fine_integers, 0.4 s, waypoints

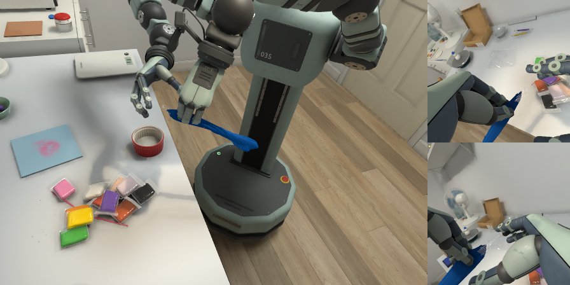R 549 -143 271, 47 84 -28, 88 -48 5, 79, tips 12 -7 104, 21 82 107, 3 89 106, -10 82 104. L 565 -94 268, -10 -26 -96, -98 -16 15, 0, tips 13 -31 106, 17 -42 105, 4 -41 105, -11 -39 103. Camera 950 95 623, -68 -21 -70, -40 91 11
54895,-14343,27083,-18142,-11249,-14024,7919,1224,-663,10378,2052,8173,10659,307,8859,10621,-1032,8226,10376,56475,-9430,26769,22035,-18391,1278,0,1314,-3086,10557,1712,-4172,10532,404,-4114,10510,-1087,-3937,10259

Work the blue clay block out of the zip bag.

54965,-14326,27094,-17940,-11413,-13741,7470,1221,-9,10490,1787,8362,10542,303,8567,10566,-1026,8578,10210,56452,-9414,26743,22060,-18402,1309,0,1603,-5838,9298,1597,-2634,9801,424,-3571,10194,-1056,-3815,10206
